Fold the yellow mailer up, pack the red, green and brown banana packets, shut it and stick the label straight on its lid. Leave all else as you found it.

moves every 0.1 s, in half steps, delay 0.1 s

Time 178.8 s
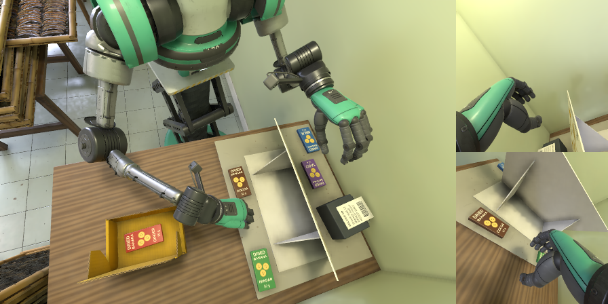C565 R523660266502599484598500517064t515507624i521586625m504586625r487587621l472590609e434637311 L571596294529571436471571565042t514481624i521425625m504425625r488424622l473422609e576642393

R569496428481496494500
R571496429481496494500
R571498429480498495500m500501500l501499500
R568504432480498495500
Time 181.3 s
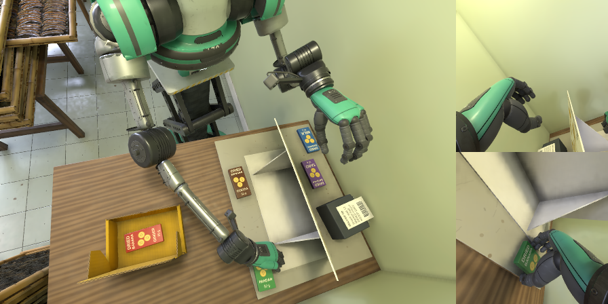C565 R550685236509591460598499520063t515508624i520586625m504587625r487587621l473588610e466631308 L571596294529571436471571565042t514481624i521425625m504425625r488424622l473422609e576642393

R497506501501500503500t500505500m500495500r500495500
Rt500498500i501495500m500501500r500496500l499500499
Rl499499500
hold
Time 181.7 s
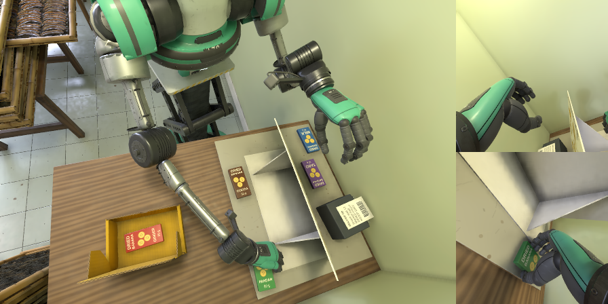C565 R550685236509591460598499520055t515512624i520582625m504582625r487577621l473580609e467631308 L571596295529571436471571565042t514481624i521425625m504425625r488424622l473422609e576642393

Ri500495500
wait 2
Rt500502500i501499500r500501500
Rt500507500i501497500m500498500
Rt500512499i501494500m500497499
R496506499t501514499i501492500m500496500
R496504499t500512499
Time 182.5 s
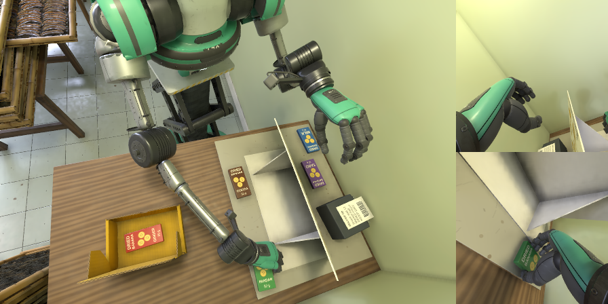C565 R550685236509591460598499520052t515514624i520582625m504582625r487576621l472578609e467631308 L571596295529571436471571565042t514481624i521425625m504425625r488424622l473422609e576642393

R496494499t500512498i500491499m500494499r500498500l500499500
R496480499i500489499l500498500
R500458500
R500438500i500491499
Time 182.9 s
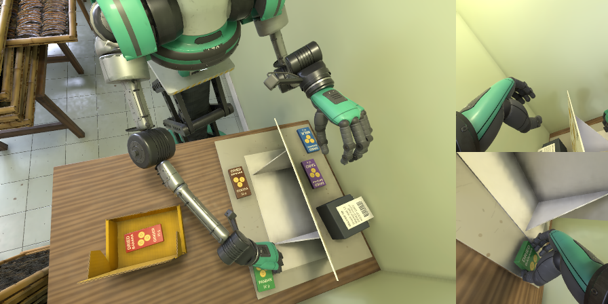C565 R549683236508591460598500520051t515515624i521580625m504581625r487575621l472577609e466631308 L571596294529571436471571565042t514481624i521425625m504425625r488424622l473422609e576642393

R499428502
R500424500
R500424500
R498428499
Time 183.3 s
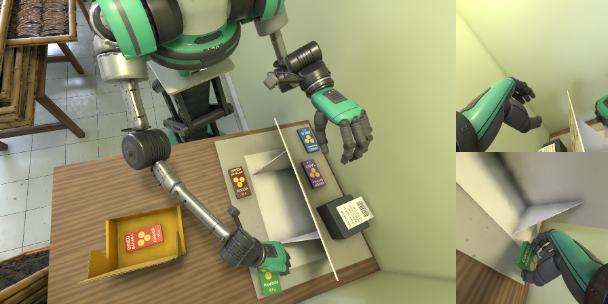C565 R550668236508591460598500520051t515514624i521580625m504581625r487575621l472576609e464629306 L571596294529571436471571565042t514481624i521425625m504425625r488424622l473422609e576642393

R500456500
R500482500
Rt501514498
hold
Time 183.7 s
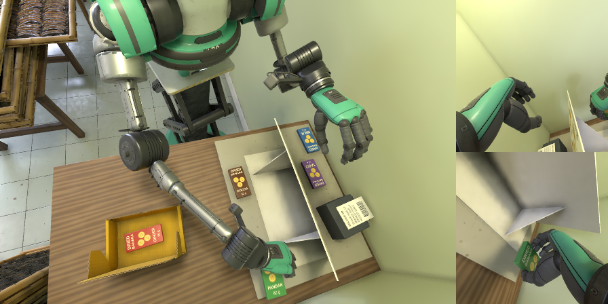C565 R550660236508591460598500520051t515514624i521580625m504581625r487575621l472576609e463627304 L571596294529571436471571565042t514481624i521425625m504425625r488424622l473422609e576642393

R497500503500502500500
R485500520499516502500
R469498540499530502500
R460498550500538500500
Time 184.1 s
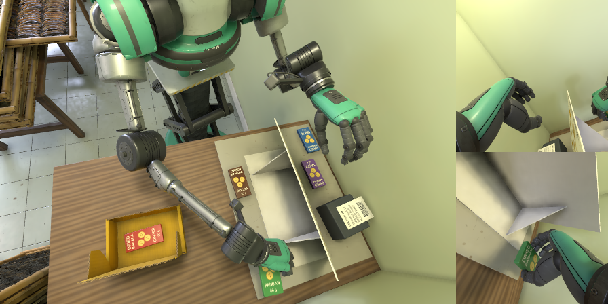C565 R547660239504591460599501512051t515514624i521580625m504581625r487575621l472576609e461628305 L572596294529571436471571565042t514481624i521425625m504425625r488424622l473422609e576642393

R460498550500540500500
R460498548502540501500
R463498547501538503500
R463498547501538503500
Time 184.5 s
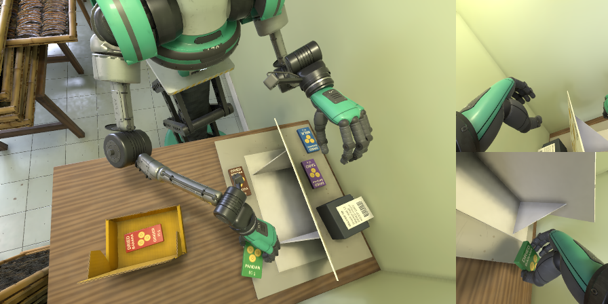C565 R538660249493592460599501484051t515514624i521580625m504581625r487575621l472576609e449637309 L571596294529571436471571565042t514481624i521425625m504425625r488424622l473422609e576642393

R462500548501540503500t502513498
R460498548501540503500
R460498548501538503500
R460498548501538503500
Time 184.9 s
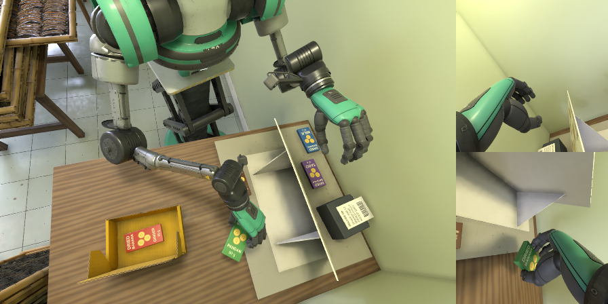C565 R530660260481592464590501457051t516514624i521580625m504580625r487575621l472576609e444642314 L571596294529571436471571565042t514481624i521425625m504425625r488424622l473422609e576642393

R462500548501540503500
R463500547501540503500
R461498546501538503500
R454500541503538503500
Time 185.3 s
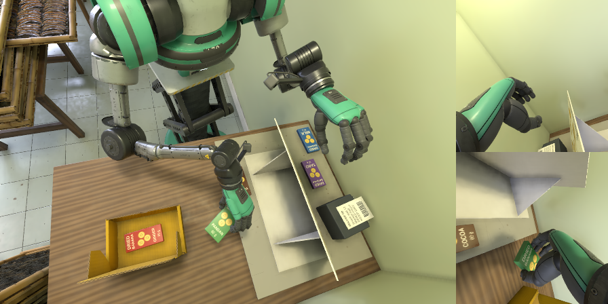C565 R521660270472592471574502433051t516514624i521580625m504580625r487575621l472576609e441646319 L571596294529571436471571565042t514481624i521425625m504425625r488424622l473422609e576642393

R446500534502538505500t500513499
R436502527504538506500
R428502520505540504500
R420504513505540504500
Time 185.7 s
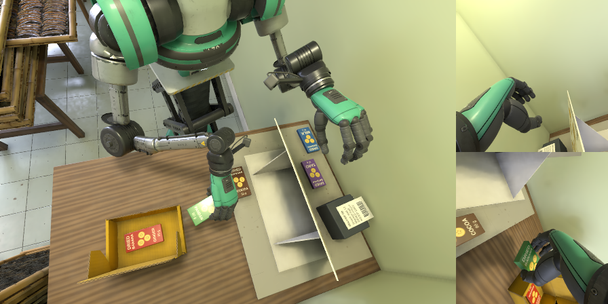C565 R509660278464592482553504415051t516514624i521580625m504580625r487575621l472576609e439649323 L571596294529571436471571565042t514481624i521425625m504425625r488424622l473422609e576642393

R415504509507536504500
R407504500507530504500
R400504489505524504500
R398504482501514503500
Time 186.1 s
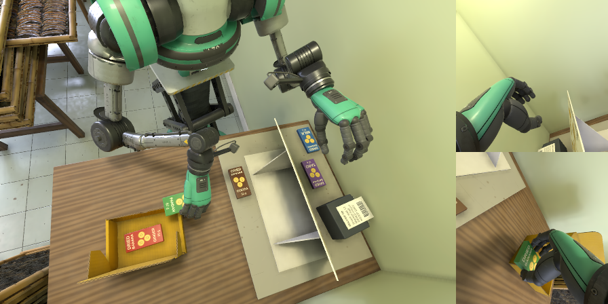C565 R490661279460591495530508405051t516514624i521580625m504580625r487575621l472576609e431651327 L571596294529571436471571565042t514481624i521425625m504425625r488424622l473422609e576642393

R401504475501508503500
R400504470
R406504466499502502500t499513498
R431508447494496500500
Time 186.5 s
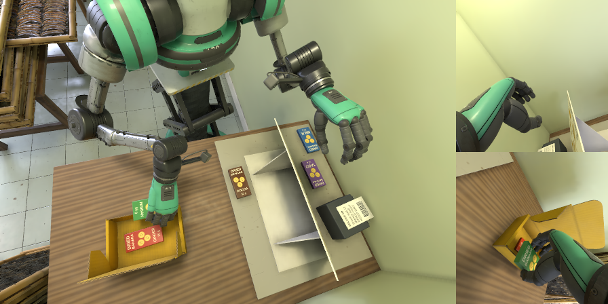C565 R468661274459591498525509404051t516514624i521580625m504580625r487575621l472576609e414648333 L571596294529571436471571565042t514481624i521425625m504425625r488424622l473422609e576642393

R460516425490490499500
R485530421488488498500
R502542431488488498500
R509558456
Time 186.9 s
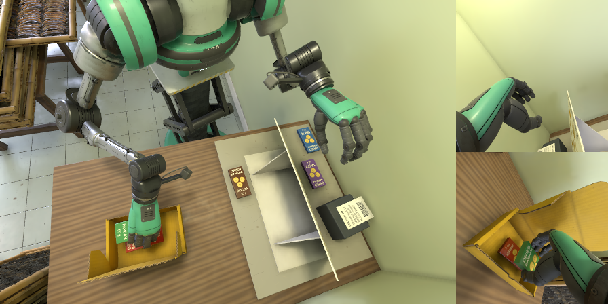C565 R461666259461591489531502405051t515514624i521580625m504580625r487575621l472576609e406644335 L571596294529571436471571565042t514481624i521425625m504425625r488424622l473422609e576642393

R508568482496496499500
R507564498
R506552502e501506509
R504536501e501502504
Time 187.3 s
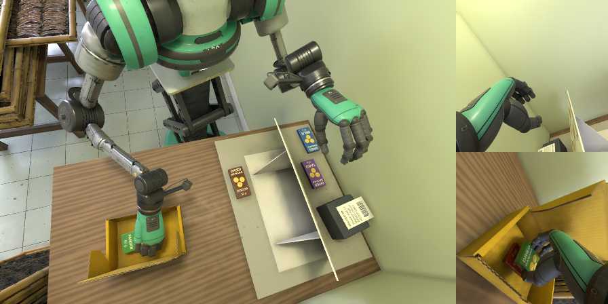C565 R462679255462591486534500406051t515514624i521580625m504580625r487575621l472576609e407646338 L571596294529571436471571565042t514481624i521425625m504425625r488424622l473422609e576642393

R502526501500500500500t500510499i499494500m500497500
Rt500503500i500498500m500499500
Rt500499500i500501500m500501500r500501500l500501500
R500504500t500499500i501501500m500501500r500502500l500502500
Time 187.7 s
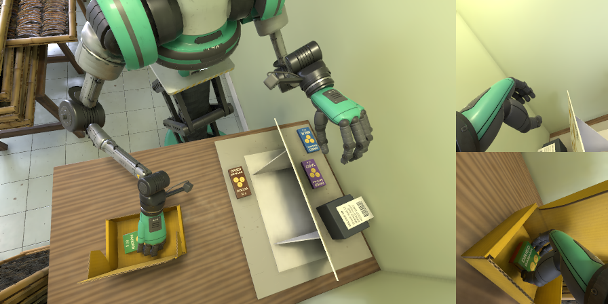C565 R463683255462591486534499406052t515513624i520580625m504581625r487575621l472576609e407646338 L571596295529571436471571565042t514481624i521425625m504425625r488424622l473422609e576642393

Rt500498500i500502500m500502500r500503500l500503500
Rt500498500i500502500m500503500r500504500l500503500
Rt500494500i500505500m500505500r500509500l500506500
Rt500496500i500503500m500503500r500511500l500509500
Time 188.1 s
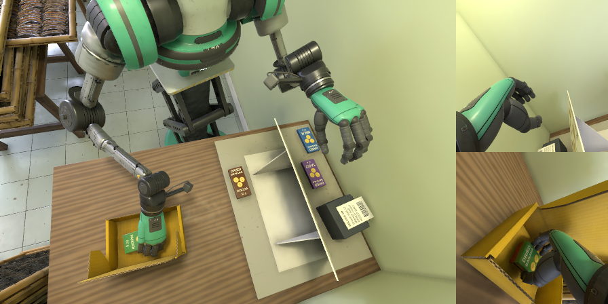C565 R462684255462591486534500406057t515511624i521583625m504584625r487578621l472579609e407646338 L571596294529571436471571565042t514481624i521425625m504425625r488424622l473422609e576642393

Ri500502500r500508500
hold
Rl500501500
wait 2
R499476502
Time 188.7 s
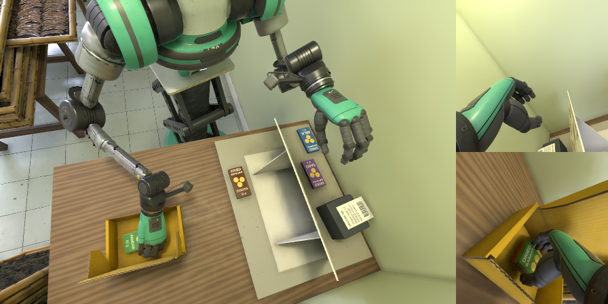C565 R463684255462591486534500406063t515507624i521586625m504586625r487587621l472588609e407646338 L571596294529571436471571565042t514481624i521425625m504425625r488424622l473422609e576642393

R497450501501498498500
R494424504501492496500
R490412511504484493500
R487420525505476491500
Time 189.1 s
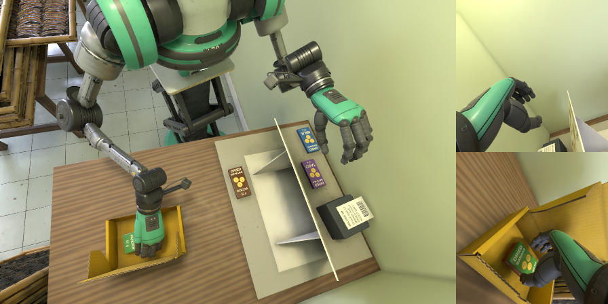C565 R462675255463592486536500407063t515507624i521586625m504586625r487587621l472588609e405645337 L571596294529571436471571565042t514481624i521425625m504425625r488424622l473422609e576642393

R488440536506470489500
R489462545508468488500
R491478552510466489500
R493484552508466490500
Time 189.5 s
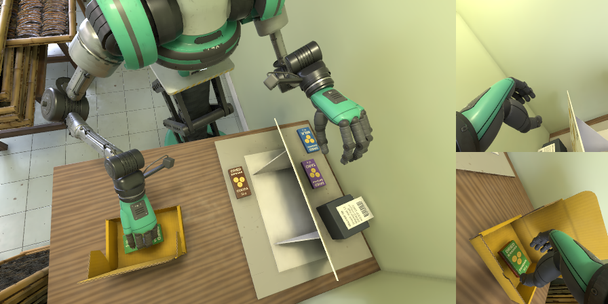C565 R460661262474595483555500416063t515507624i521586625m504586625r487587621l472588609e397640342 L571596294529571436471571565042t514481624i521425625m504425625r488424622l473422609e576642393

R493486551508466490500
R503490546510466491500
R514496541511464493500
R527500532510464495500
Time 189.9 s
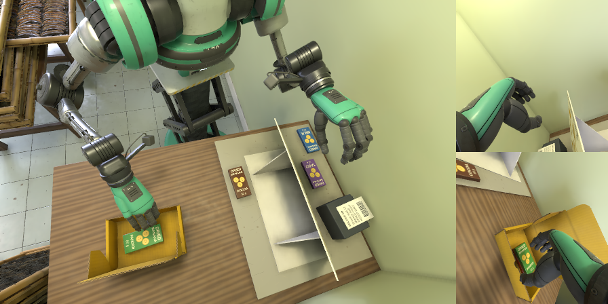C565 R460659273485598484574500433063t515507624i521586625m504586625r487587621l472588609e392638352 L571596294529571436471571565042t514481624i521425625m504425625r488424622l473422609e576642393

R535502527508464494500
R538502526508464494500
R538504526510464497500
R540502526510464497500
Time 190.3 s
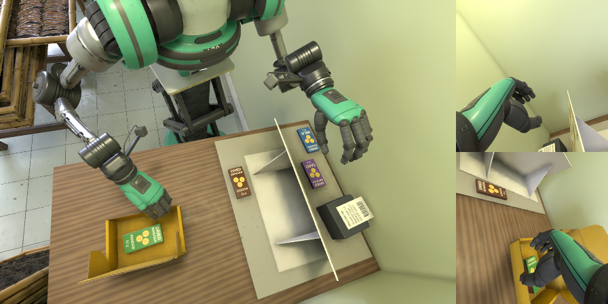C565 R467659280493599487590501455063t515507624i521586625m504586625r487587621l472588609e391637350 L571596294529571436471571565042t514481624i521425625m504425625r488424622l473422609e576642393

R542502525508464494500
R553502524508464494500
R568500523510464497500
R584496520509466499500
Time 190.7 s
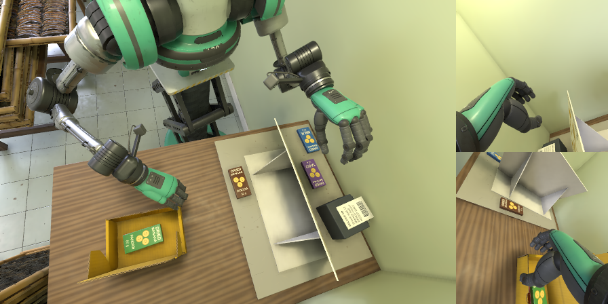C565 R477660285498600492598500481063t515507624i521586625m504586625r487587621l472588609e392634342 L571596294529571436471571565042t514481624i521425625m504425625r488424622l473422609e576642393

R593494517507468498500
R598494517507470498500
R600494522507472498500e586526439
R599494525504476499500e594534454
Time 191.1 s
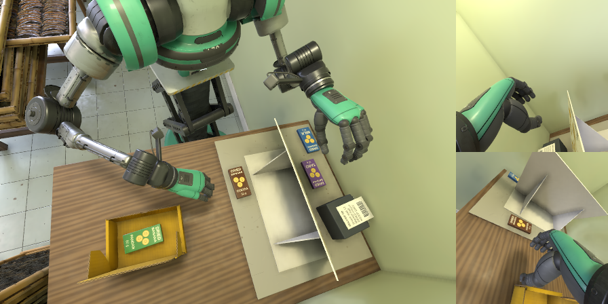C565 R496659289499600498600501505063t515507624i521586625m504586625r487587621l472588609e401633325 L571596294529571436471571565042t514481624i521425625m504425625r488424622l473422609e576642393

R599492532503478499500i500501500m500501500l500501500e595532465
R596494535501480498500
R593496536499482497500
R588502534499484497500
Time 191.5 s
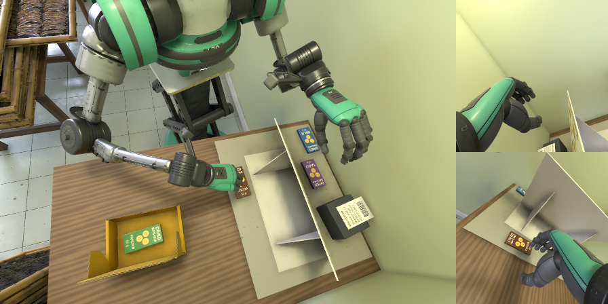C565 R516658295499600500598501522064t515507624i521586625m504586625r487587621l472589609e422639316 L571596294529571436471571565042t514481624i521425625m504425625r488424622l473422609e576642393

R578512531501484498500
R552534522
R522550510498496499500
R503538503
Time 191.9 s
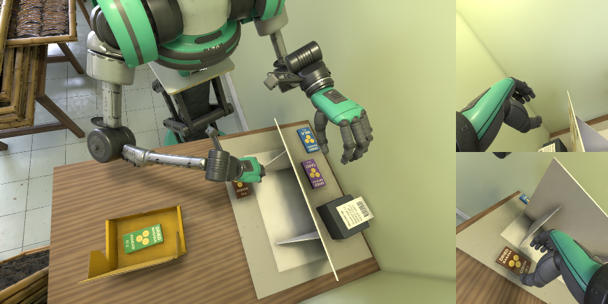C565 R533662301499600500595500532064t515507624i521586625m504587625r487587621l472589609e436642314 L572596294529571436471571565042t514481624i521425625m504425625r488424622l473422609e576642393

hold
R500500500501500498500
hold
R500504500
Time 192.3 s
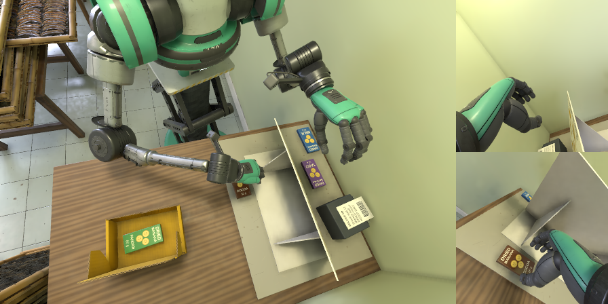C565 R533667302500600500594500533064t515507624i521586625m504587625r487587621l472589609e436643316 L571596294529571436471571565042t514481624i521425625m504425625r488424622l473422609e576642393

R502528501500504500500
R504554501500506500500
R506560502500506500500
R504554499500504500500
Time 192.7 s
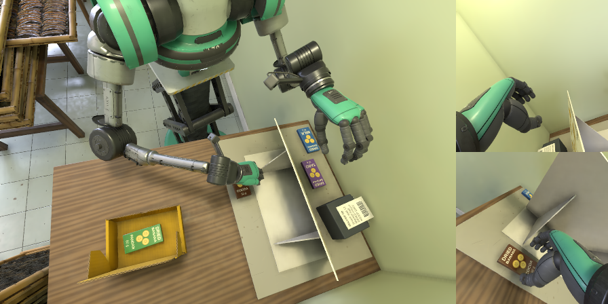C565 R534673302500600500595500531064t515507624i521586625m504587625r487587621l472589609e435644317 L571596294529571436471571565042t514481624i521425625m504425625r488424622l473422609e576642394

R503544499
R502534501
R499528502
R499524502
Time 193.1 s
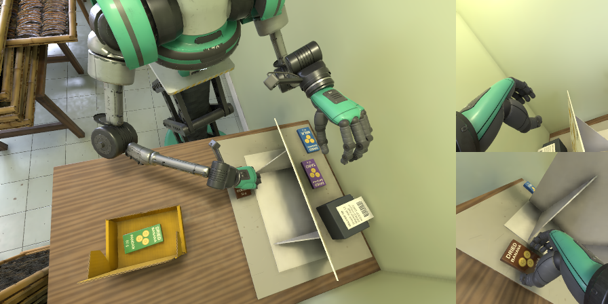C565 R534682302500600500596500529064t515507624i521586625m504587625r487587621l472589609e435646320 L571596294529571436471571565042t514481624i521425625m504425625r488424622l473422609e576642393

R500516500
hold
hold
Rt500503500i500497500m500497500r500497500l500497500
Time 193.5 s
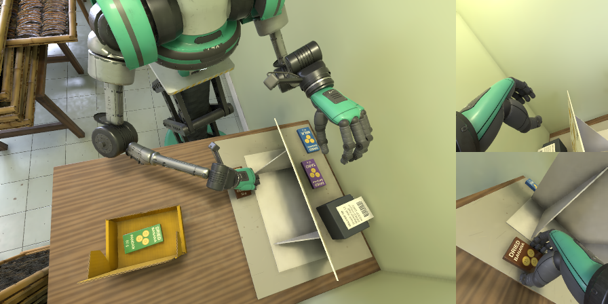C565 R534686302500600500596500529064t515507624i521586625m504587625r487587621l472589609e435647321 L571596294529571436471571565042t514481624i521425625m504425625r488424622l473422609e576642393

Rt500509500i500491500m500492500r500491500l500492500
Rt500502500i500499500m500499500r500494500l500494500
Rt501506500i500497500m500498500r500495500l500495500
Rt501510499i500496500m500499500r500499500
Rt501513499i500493500m500497500r500498500l500498500
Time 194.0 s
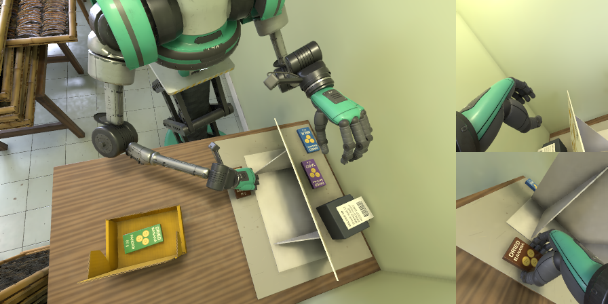C565 R534686302500600500596500529056t515512624i521583625m504583625r487581621l472582609e435647321 L571596294529571436471571565042t514481624i521425625m504425625r488424622l473422609e576642393

R500498500
R500488500t500512498i500492499m500495499l500497500
R500474500t500512498
R500454500i500491499
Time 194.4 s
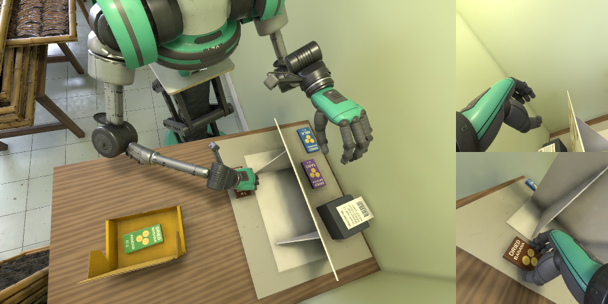C565 R534685302500600500596500529051t516515624i521581625m504581625r487581621l472580609e435647321 L571596294529571436471571565042t514481624i521425625m504425625r488424622l473422609e576642393

R500438500t500513499l500499500
R500430500
R500426500
R500424500
